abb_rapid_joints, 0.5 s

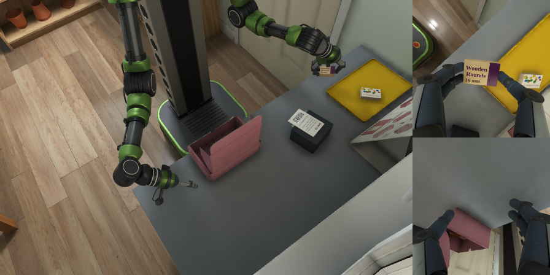R joints 35 21 73 56 -95 110, 549 -390 786, -2 35 -93, -70 -67 -24, 98, tips 0 -58 146, 12 57 147, -12 57 147. L joints 7 -1 108 -39 -72 -146, 490 379 808, -3 29 -96, 71 68 18, 55, tips 0 36 145, 12 -36 147, -12 -37 146. Torso joints 584. Base. Camera 1023 -474 1845, -47 22 -86, 55 83 -9
T_ROB_R: MoveAbsJ [35.0,21.2,73.3,56.0,-95.1,110.4], vmax, fine, tool0;
T_ROB_R: g_MoveTo 98.4;
T_ROB_R: Set_thumb [0.0,-58.3,145.6];
T_ROB_R: Set_index [11.5,57.3,146.9];
T_ROB_R: Set_middle [-11.5,57.1,146.8];
T_ROB_L: MoveAbsJ [7.2,-1.3,107.6,-39.3,-71.6,-146.1], vmax, fine, tool0;
T_ROB_L: g_MoveTo 54.9;
T_ROB_L: Set_thumb [0.0,35.8,145.4];
T_ROB_L: Set_index [11.5,-35.7,146.7];
T_ROB_L: Set_middle [-11.5,-36.7,146.3];
Set_torso [583.5];
Set_base [0.0,0.0,0.0];

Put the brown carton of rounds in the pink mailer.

T_ROB_R: MoveAbsJ [35.0,21.3,73.1,56.0,-95.1,110.3], vmax, fine, tool0;
T_ROB_R: g_MoveTo 98.8;
T_ROB_R: Set_thumb [0.0,-58.6,145.5];
T_ROB_R: Set_index [11.5,57.0,146.6];
T_ROB_R: Set_middle [-11.5,56.7,147.3];
T_ROB_L: MoveAbsJ [-22.1,-10.3,117.7,-50.5,-81.5,-134.1], vmax, fine, tool0;
T_ROB_L: g_MoveTo 40.4;
T_ROB_L: Set_thumb [0.0,27.0,143.4];
T_ROB_L: Set_index [11.5,-25.5,144.6];
T_ROB_L: Set_middle [-11.5,-31.9,145.7];
Set_base [0.0,-0.1,0.0];
